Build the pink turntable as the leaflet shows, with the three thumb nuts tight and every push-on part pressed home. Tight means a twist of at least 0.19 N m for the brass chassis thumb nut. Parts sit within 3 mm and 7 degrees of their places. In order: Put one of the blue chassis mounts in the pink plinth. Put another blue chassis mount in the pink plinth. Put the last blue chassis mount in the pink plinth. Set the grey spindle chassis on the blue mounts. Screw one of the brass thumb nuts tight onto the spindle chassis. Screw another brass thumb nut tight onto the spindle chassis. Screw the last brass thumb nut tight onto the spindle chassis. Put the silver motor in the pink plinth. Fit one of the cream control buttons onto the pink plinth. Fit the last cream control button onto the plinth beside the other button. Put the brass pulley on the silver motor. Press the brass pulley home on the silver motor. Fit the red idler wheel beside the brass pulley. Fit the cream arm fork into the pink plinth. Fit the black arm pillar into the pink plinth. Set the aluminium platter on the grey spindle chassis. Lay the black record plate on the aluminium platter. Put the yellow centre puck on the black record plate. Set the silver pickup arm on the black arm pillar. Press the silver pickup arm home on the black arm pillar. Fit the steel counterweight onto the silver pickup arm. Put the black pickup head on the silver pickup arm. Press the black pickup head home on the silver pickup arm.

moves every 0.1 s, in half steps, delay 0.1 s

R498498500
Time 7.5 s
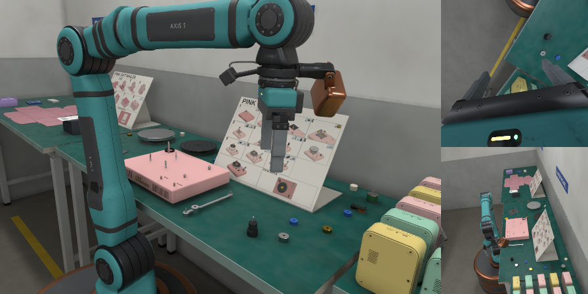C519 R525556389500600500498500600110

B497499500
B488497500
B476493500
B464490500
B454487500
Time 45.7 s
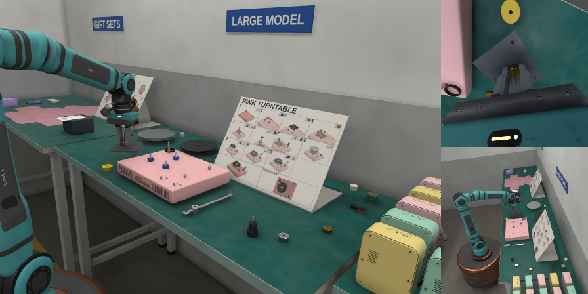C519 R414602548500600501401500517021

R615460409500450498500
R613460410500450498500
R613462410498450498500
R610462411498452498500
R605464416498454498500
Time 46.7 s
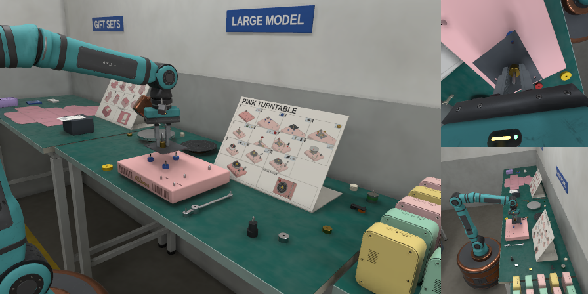C519 R453593516500600500409500459021

R502522498500498500500
hold
R498502498
hold
hold
hold
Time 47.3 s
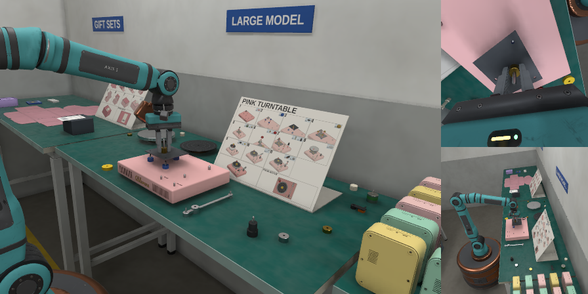C519 R454597516500600500409500458021

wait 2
R498502498
R498510498
R498518498
R500520498
R500518498
R498516498
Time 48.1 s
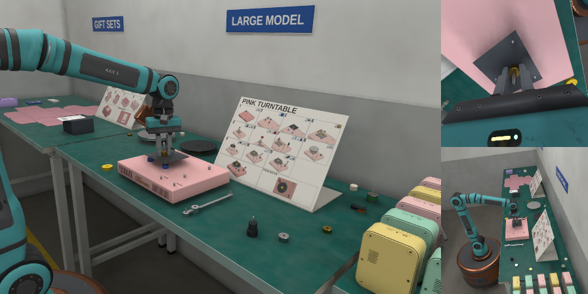C519 R454601516500600500409500458021

R498508498
hold
hold
R498498498500500500513
hold
hold
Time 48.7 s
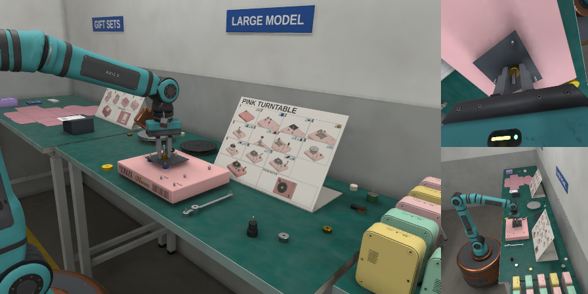C519 R453602516500600500409500458034

hold
R500496498
R500486498
R500468498
R498440498
R496418501500500500516
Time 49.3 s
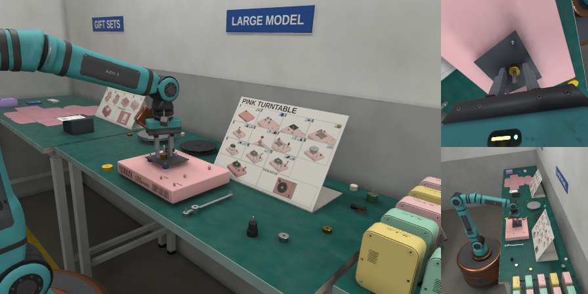C519 R454599516500600500409500458034

R490416512500498500500
R483434526500494500500
R469468556500488500500
R455496584500482500500
R438516610500478500500
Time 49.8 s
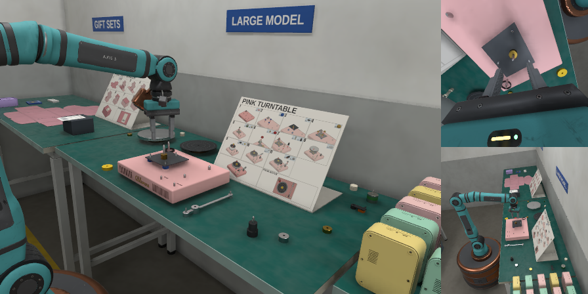C519 R450586522500600500411500454050

R431522625500474500500
R426524633500474500500
R425526637502472500500
R423526637502472502500
R423528635502472502500
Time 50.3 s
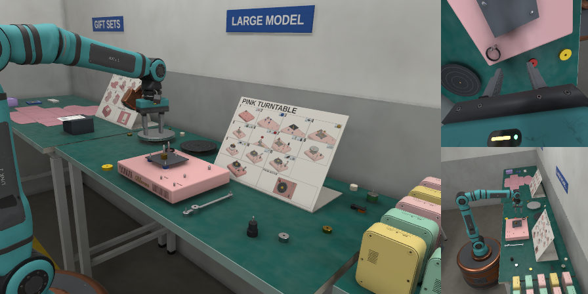C519 R435591551501600499422500437050

R425526637502472502500
R425526637502472500500
R425526637502472500500
R425528635500472502500
R425528635500472502500
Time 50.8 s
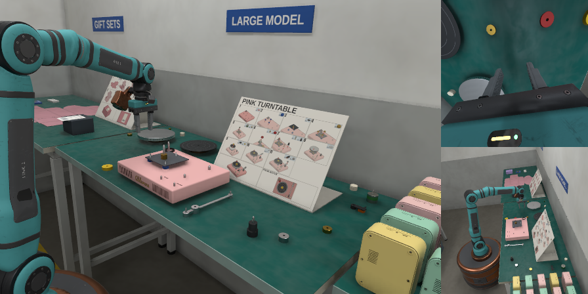C519 R419597583501600500438500422050

R425526637500472502500
R425526637502472500500
R425526637502472500500
R425526635502472502500
R426526633502472502500
